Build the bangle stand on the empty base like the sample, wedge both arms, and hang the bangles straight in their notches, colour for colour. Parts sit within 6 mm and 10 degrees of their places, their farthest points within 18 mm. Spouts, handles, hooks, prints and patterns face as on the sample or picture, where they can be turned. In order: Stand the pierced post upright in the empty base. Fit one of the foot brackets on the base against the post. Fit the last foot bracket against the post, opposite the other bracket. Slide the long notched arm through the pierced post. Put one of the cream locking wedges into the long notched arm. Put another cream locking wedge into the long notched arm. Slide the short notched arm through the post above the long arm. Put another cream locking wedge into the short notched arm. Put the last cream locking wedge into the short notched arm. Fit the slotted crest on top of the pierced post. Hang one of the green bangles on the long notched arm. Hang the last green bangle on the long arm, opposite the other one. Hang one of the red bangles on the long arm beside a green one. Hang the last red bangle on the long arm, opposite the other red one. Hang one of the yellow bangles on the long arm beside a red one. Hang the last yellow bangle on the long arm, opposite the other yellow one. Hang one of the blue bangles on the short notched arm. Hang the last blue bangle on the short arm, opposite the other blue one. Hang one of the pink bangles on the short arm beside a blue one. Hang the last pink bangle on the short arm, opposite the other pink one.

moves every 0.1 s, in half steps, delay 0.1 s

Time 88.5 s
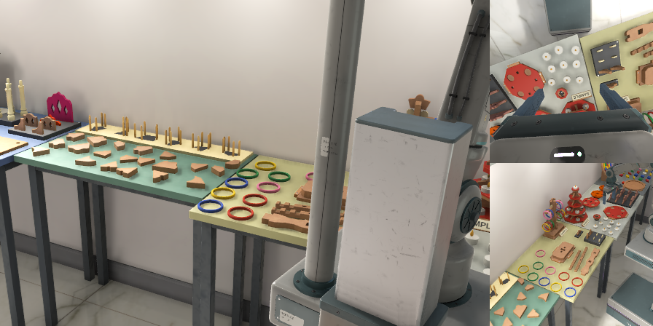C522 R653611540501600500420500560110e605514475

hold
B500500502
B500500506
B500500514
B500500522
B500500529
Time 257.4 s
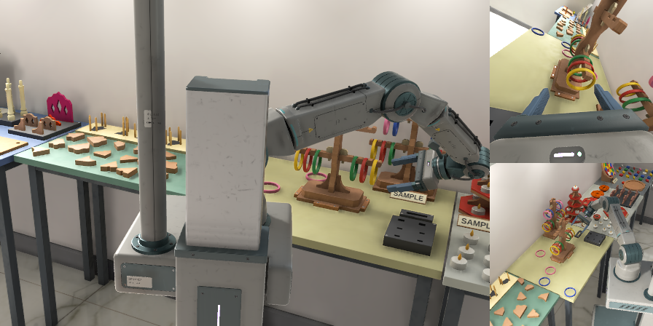C522 R608649596423542548525451583089e585579541

R408490441485490479500
R394498465487488483500
R387504480487488485500
R386510494487490487500
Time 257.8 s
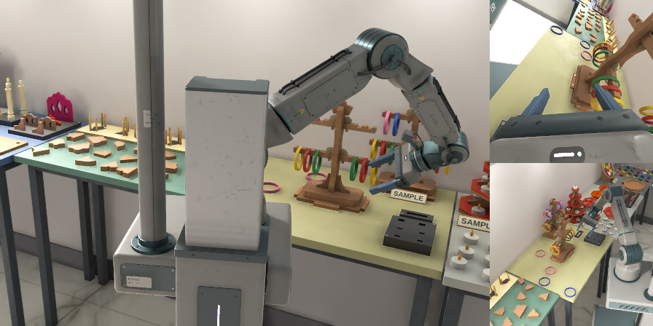C522 R589647585427557538513456589089e574554539

R386512502489490487500
R387514508489490489500
R389516512489492491500
R391516516491492491500
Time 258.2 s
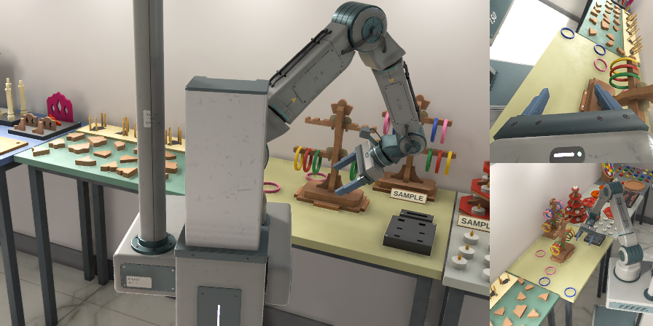C522 R565650586431566529503463593089e562541543

R390516518491492491500
R390518518491492491500
R392518521490492493500
R392518521490492493500
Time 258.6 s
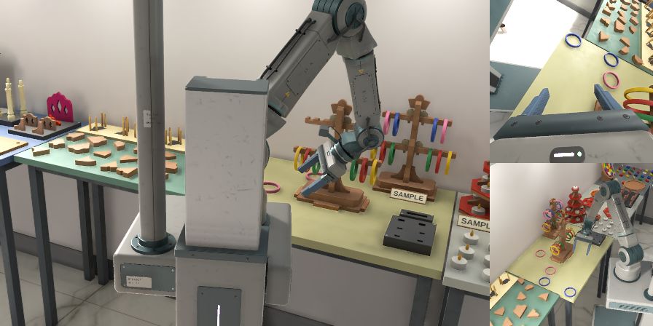C522 R542654590434572520496469595089e551535548

R392520523490492493500
R392520523490492493500
R394520523488492493500
R394522521488492493500
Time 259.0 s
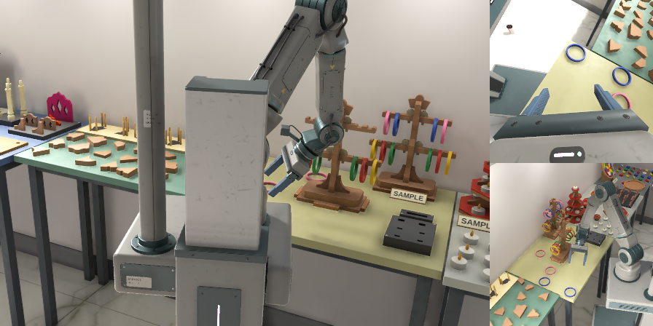C522 R519658595436576511489477597089e543532556

R392524521490490493500
R394526519488490493500
R396528519486490493500
R401534517484488493500
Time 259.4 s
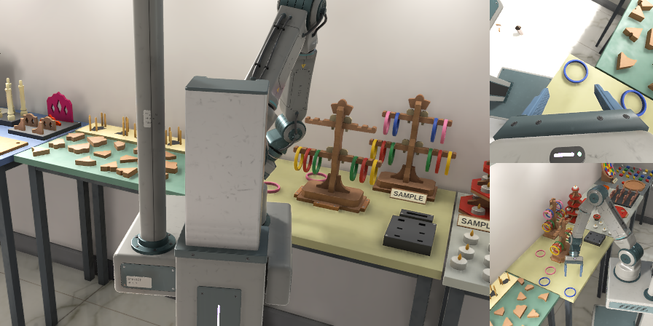C522 R496663599440580500482486597089e533534566

R413536514484488493500
R439534508486488495500
R468526504488492495500
R488516499494496498500
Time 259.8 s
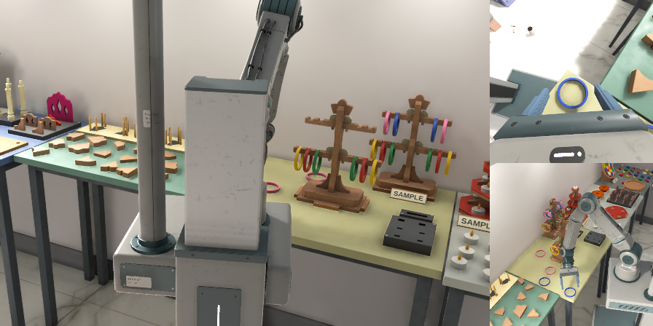C522 R480671602444582486473497596089e521539579

hold
hold
hold
R500510502
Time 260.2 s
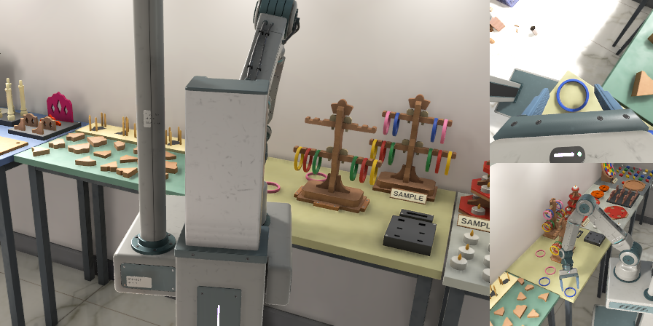C522 R479672602445582484472499596089e519541582

R500522502
R500528502
R500526500
R500522498
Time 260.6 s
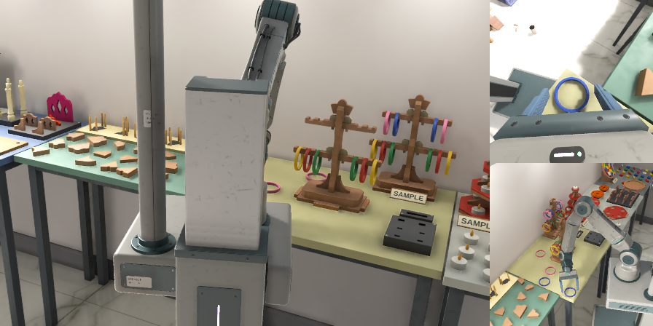C522 R479676602445582484472499596089e520544584

R500516500
R500508500
hold
R500500500
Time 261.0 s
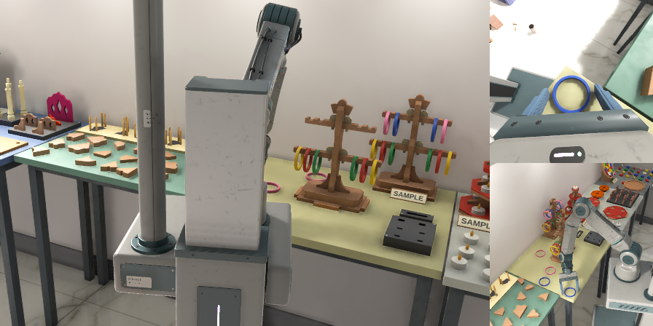C522 R479679602445582485472499596089e522547586

R500500500500498500496
hold
R500500500500500500496
hold
R500500500500500500496
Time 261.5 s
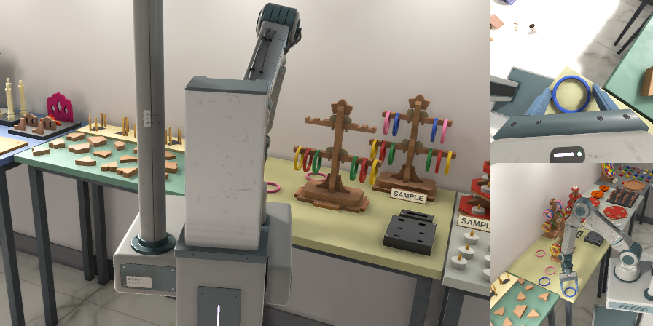C522 R479679602445582484471499596081e522547586

hold
R500500500500500500496
hold
hold
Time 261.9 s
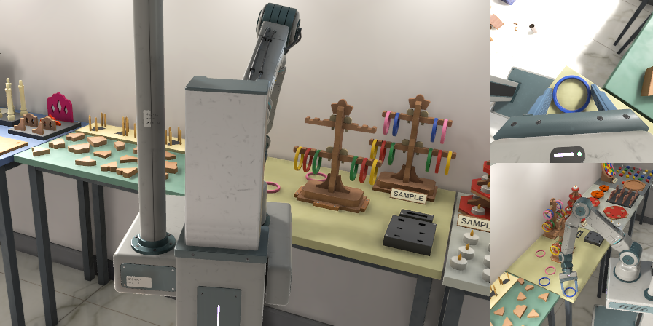C522 R479679602445582484471499596075e522547586

hold
R500490500500500500496
R500476500
R502466500498502494500
R506464502493502485500
R513464509490502477500
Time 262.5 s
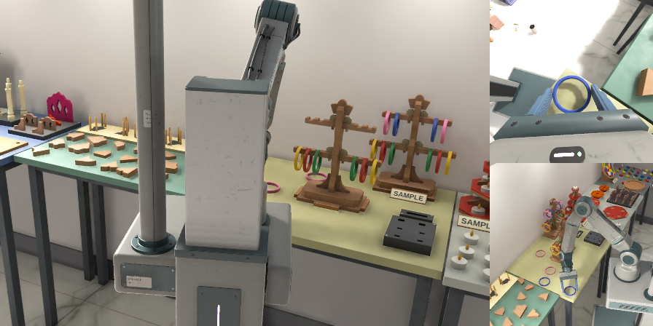C522 R479675602446583484472500596075e519543584

R523462516488504471500
R535458522488506467500
R544458527488506465500
R550460530489506463500
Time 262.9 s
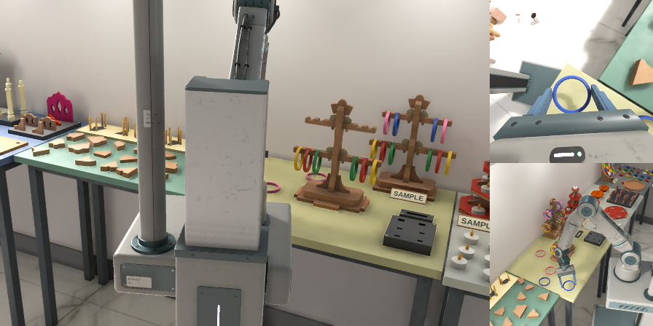C522 R484667605462590479476513596075e504535579

R556462532489506463500
R560460532488506465500
R562460532490508465500
R562460532491508463500
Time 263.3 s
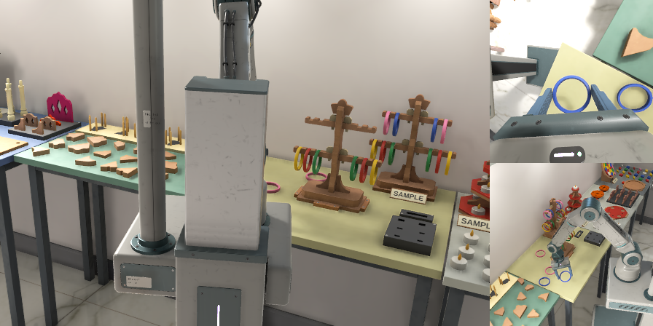C522 R495658611485595472486526596075e493532576

R560460532491506463500
R558458532491506463500
R560456530493506463500
R558456530495506464500
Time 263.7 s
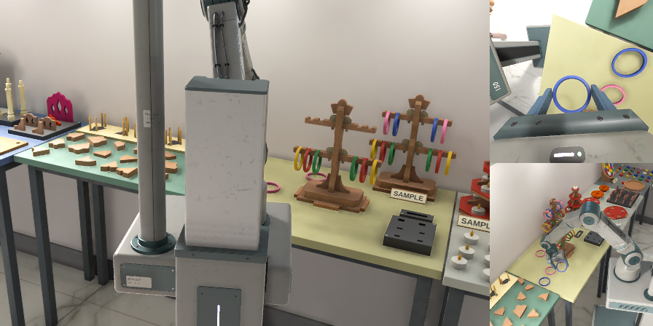C522 R508649618509594466499534594075e486534577

R556454532495504464500
R556454532493504463500
R556454532495506464500
R554456530497506462500
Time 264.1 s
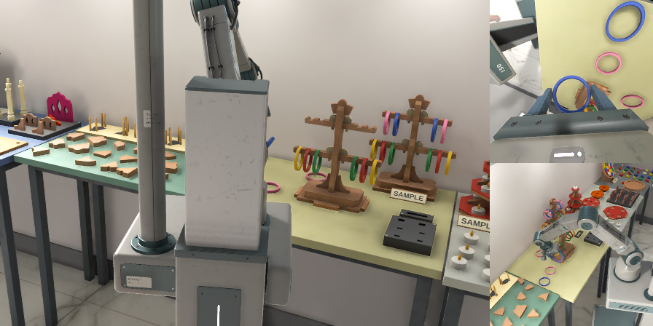C522 R520639625531587461512537592075e481537579

R554456530497504462500
R554460530497504464500
R556464528497504464500
R555470522497504464500
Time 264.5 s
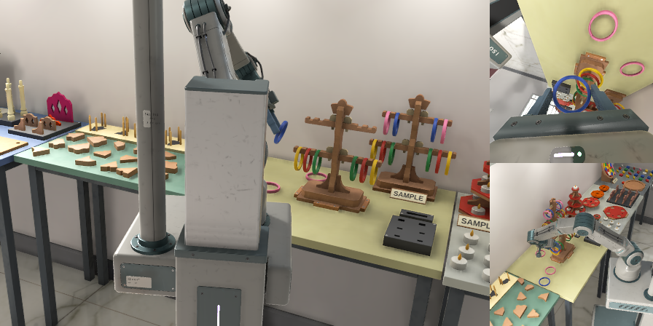C522 R532630631551575458526534591075e476543584

R549476513499502464500
R542484507498500470500
R530492502500500478500
R518498499499500488500
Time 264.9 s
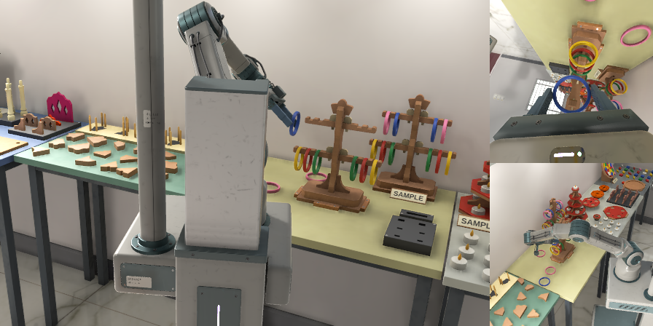C522 R542625635567559455535527589075e473550588

R508500499
R502500500500500498500
hold
R500500500
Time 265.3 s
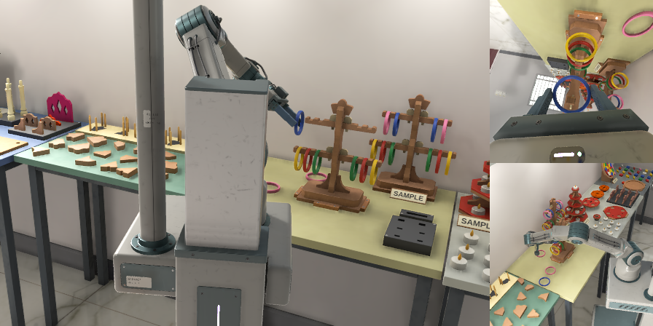C522 R544624635570555455537525589075e472552589

R508500497
R523500490
R537502485
R546502479
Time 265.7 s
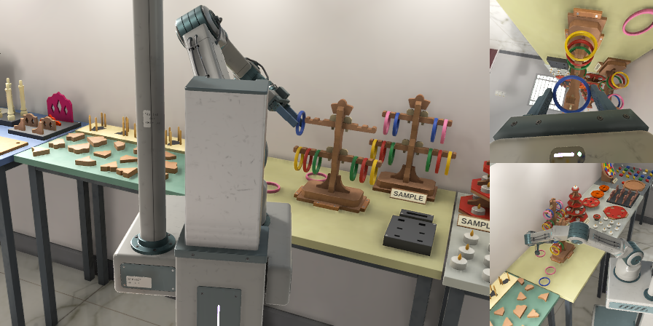C522 R546625634571555455537525589075e472552590

R548502479
R548500479
R537502485
R525508490
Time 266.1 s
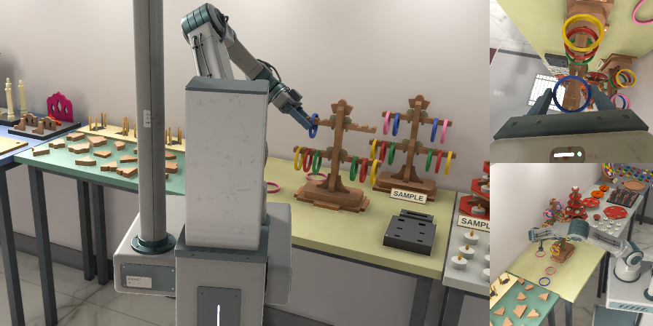C522 R556625630570555455537525589075e476550590

R512514495
R504516498
R500514500
hold
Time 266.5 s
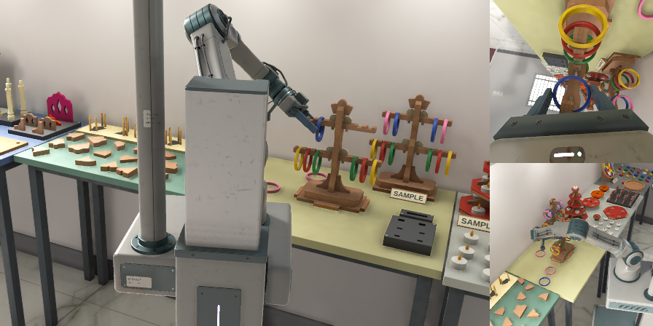C522 R560627628571555455537525589075e477551591

hold
hold
R500500500500500502514
hold
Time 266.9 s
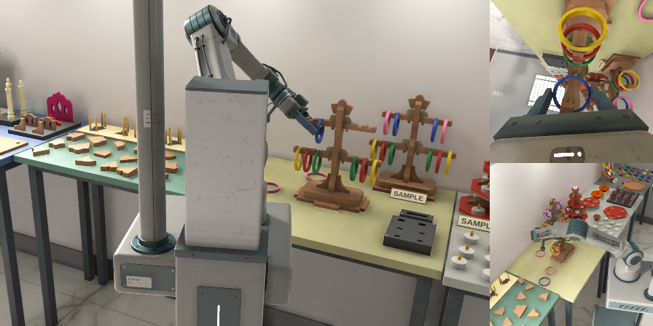C522 R559628628570555455537525589075e477552591

hold
hold
R492498503e502498498
R473496512e494498498
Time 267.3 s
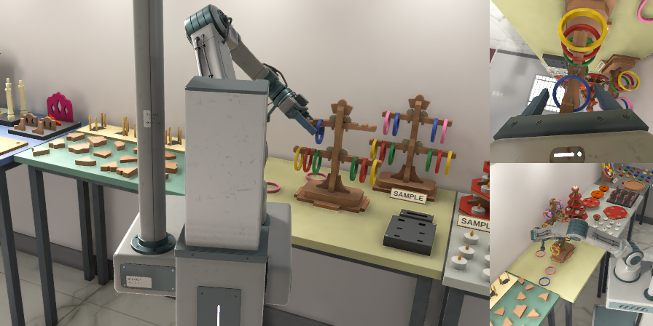C522 R559628628570555455537526589089e478552591

R452496521502500500500e484502497
R434496529504500500500e476504496
R422512531508500505500
R414538530513500509500
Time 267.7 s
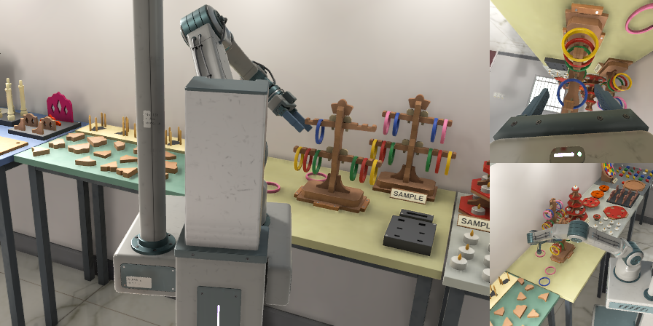C522 R548628633570557456537524590089e475552590

R412564526517500511497
R416580522519500511500
R421586519517498511500
R419582518517498511500
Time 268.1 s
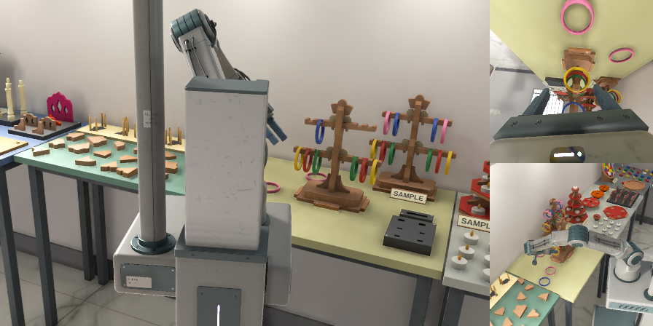C522 R530642638565567464535515592086e469554590

R412576522517500511500
R408570526517500511500
R410570526517500511500
R416570524517500511500
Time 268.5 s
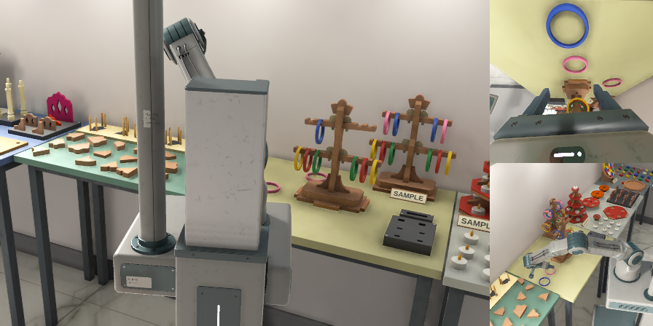C522 R512658643560575473534507594086e462560591

R439564516515500511500
R467554508511500509500
R490536503508500507500
hold
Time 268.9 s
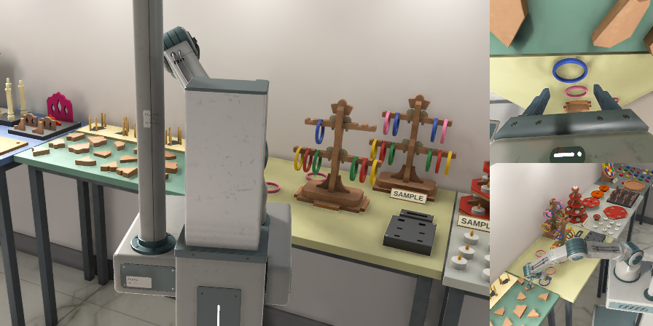C522 R500670646555581481534500594086e457565591

R502504500
hold
hold
R500510498
R500522498
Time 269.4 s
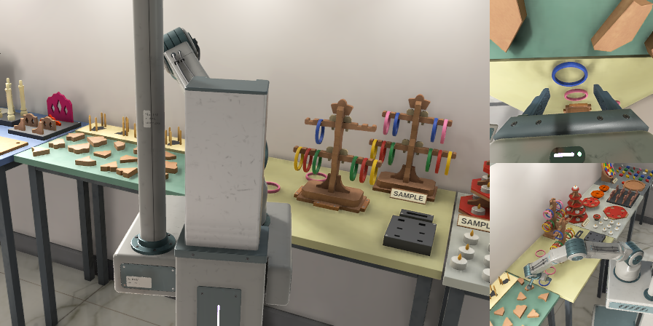C522 R501672646554582481533500594086e457566592

R500528498500498500500
R500526500
R498522500
R498518500
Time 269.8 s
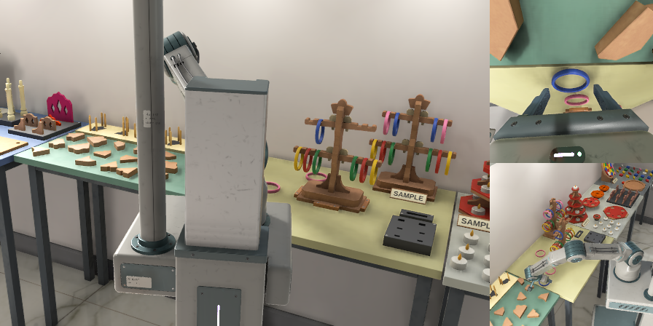C522 R501677646554582482533500595086e457569593

R500510500
hold
hold
R500500500500500500496
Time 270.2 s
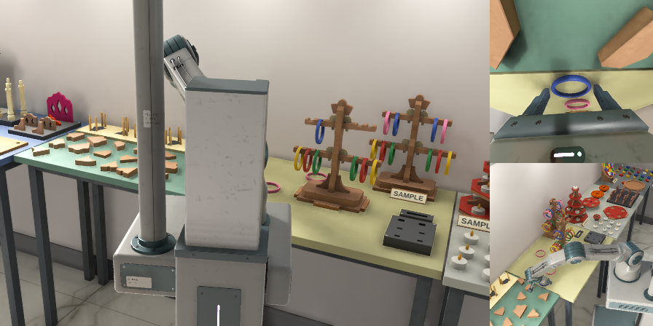C522 R500679646554582482533500595086e457571594

hold
R500498500500500500496
hold
R500500500500500500496
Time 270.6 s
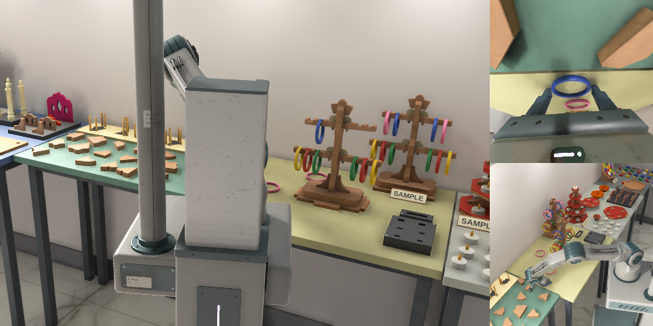C522 R500679646554582482533500595078e457571594

hold
R500500500500500500496
hold
R500498500500500500496
R500484500
R502468498502500502500
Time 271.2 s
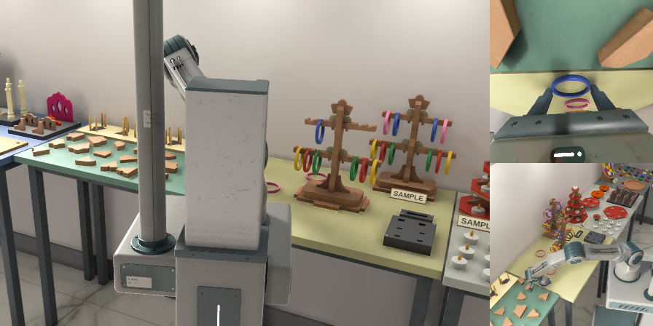C522 R500679646554582482533500595075e457571594

R507460490505500510500
R514458479509500519500
R527450462512498527500
R542444443514498531500
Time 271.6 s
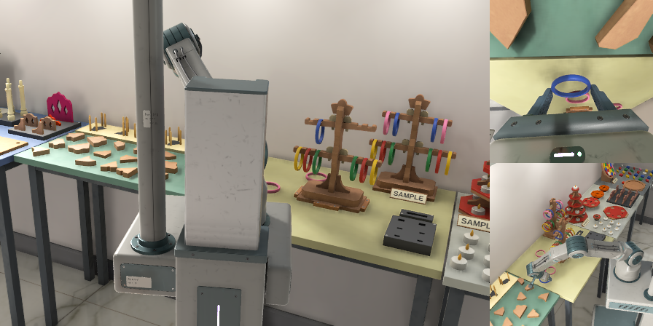C522 R502671644548586485532498595075e460561590

R555446430514498529500
R559452426512500527500
R561458426512500525500
R567462427512498523500
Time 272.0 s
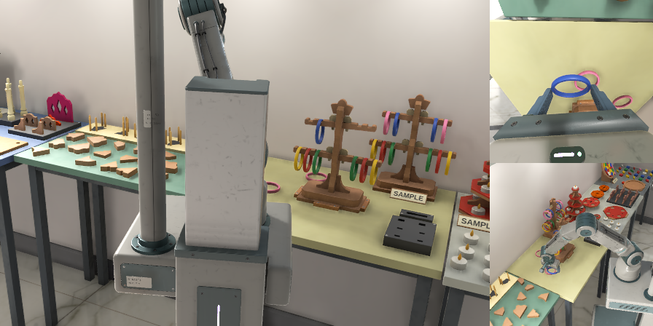C522 R512661631530595495532496595075e476538579

R573466429511498521500
R575468431509498521500
R577470433510498523500
R581472433510498523500
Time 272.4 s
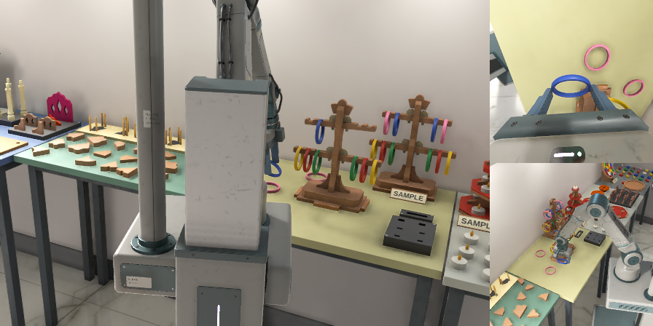C522 R527653616514599503531493595075e496525566

R585474438511498521500
R588476444511498521500
R592476448511498521500
R596478453510498523500
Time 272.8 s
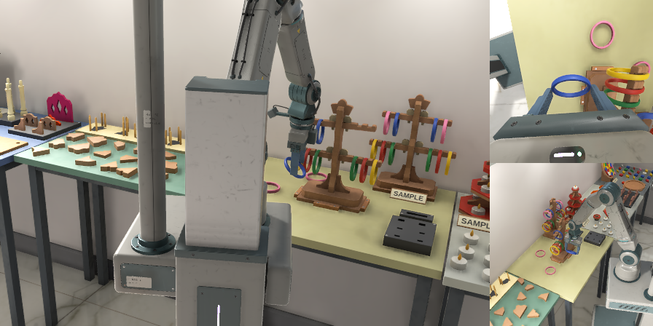C522 R545647603498599511531490594075e515520552

R597478461512498523500
R601478467514498525500e578516473
R602478475514498525500e581526482
R603476483514498525500e583534490
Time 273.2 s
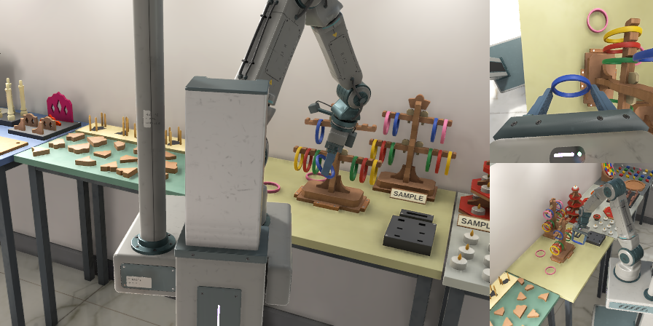C522 R565643594481596520532487594075e530521545

R602474497514496525500
R602470507516496527500
R597468523518498531500
R590464536520498531500
